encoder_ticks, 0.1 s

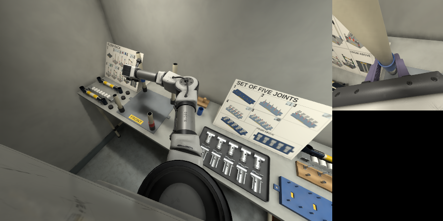R joints -2 93 -99 75 -134 69 82, 886 406 141, 76 10 -65, 13 -99 0, 34. Torso joints 684. Base. Camera 243 22 621, 61 19 -77, 29 -96 0
2029,3109,925,2905,521,2835,2977,34,684,0,0,2048

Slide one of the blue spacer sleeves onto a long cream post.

2023,3072,902,2893,484,2813,3002,23,684,0,0,2048
